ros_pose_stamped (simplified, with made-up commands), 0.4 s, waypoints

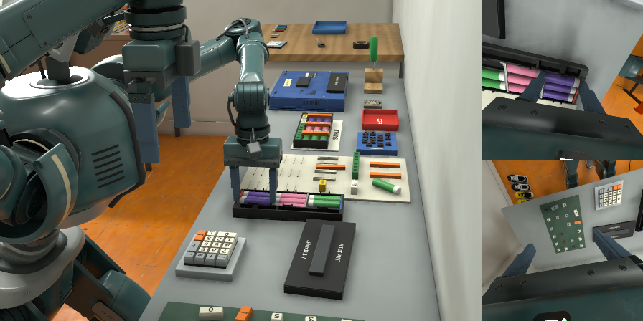R 319 -264 327, 0 0 -100, 0 100 0, 110. L 336 153 37, 0 0 -100, -100 -1 0, 64. Base. Camera 564 -907 577, -21 89 -39, 98 22 -4
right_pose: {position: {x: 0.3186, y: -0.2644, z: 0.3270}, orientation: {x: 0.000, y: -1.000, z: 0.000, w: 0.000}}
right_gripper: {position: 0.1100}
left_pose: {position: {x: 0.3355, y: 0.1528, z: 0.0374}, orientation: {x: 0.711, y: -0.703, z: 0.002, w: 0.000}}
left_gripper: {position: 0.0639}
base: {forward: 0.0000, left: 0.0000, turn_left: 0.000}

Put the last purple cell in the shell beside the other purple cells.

right_pose: {position: {x: 0.3185, y: -0.2644, z: 0.3271}, orientation: {x: 0.000, y: -1.000, z: 0.000, w: 0.000}}
left_pose: {position: {x: 0.3351, y: 0.1526, z: 0.0355}, orientation: {x: 0.711, y: -0.703, z: -0.001, w: -0.002}}
left_gripper: {position: 0.0789}
base: {forward: -0.0002, left: 0.0002, turn_left: 0.000}
